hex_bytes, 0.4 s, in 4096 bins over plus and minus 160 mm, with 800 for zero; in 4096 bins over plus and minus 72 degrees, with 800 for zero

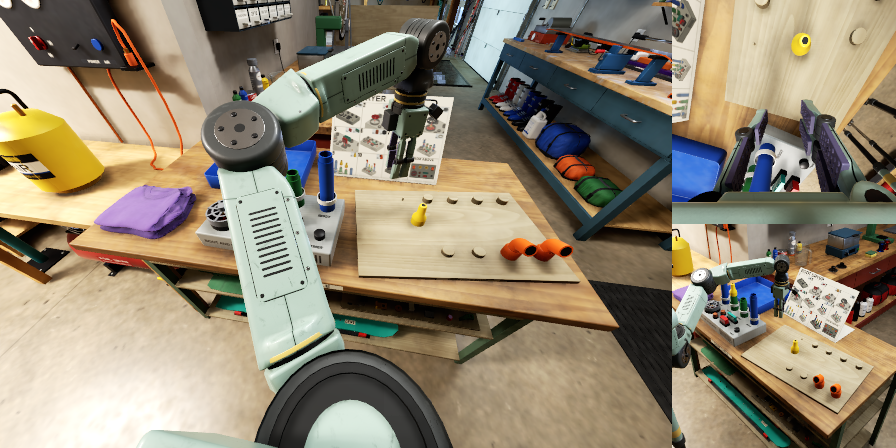R 152 311 509, 0 100 0, 27 0 -96, 42. Base. Camera 519, 0 72 69, 100 0 0

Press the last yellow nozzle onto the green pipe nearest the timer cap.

BC9972A5380980582AA6E800800800
